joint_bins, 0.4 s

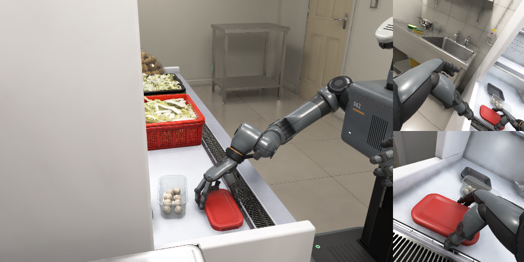R joints 56 12 -43 79 24 -76 62, 682 80 20, 2 26 -97, 100 0 2, 96, tips 17 -10 123, 29 104 124, 6 104 125, -13 40 67. L joints 0 58 59 117 -102 86 -114, 444 402 318, 59 -61 -53, -73 -69 -2, 96, tips 17 13 122, 29 -106 124, 6 -107 125, -18 -107 121. Torso joints 390. Camera 939 886 622, -21 -89 -40, -97 23 0

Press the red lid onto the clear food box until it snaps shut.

129 128 128 127 129 127 127 212 128 151 130 127 117 130 128 119 129 128 128 125 128 128 128 128 128 128 128 255 128 128 128 128 128 128 128 128 128 128 128 128 128
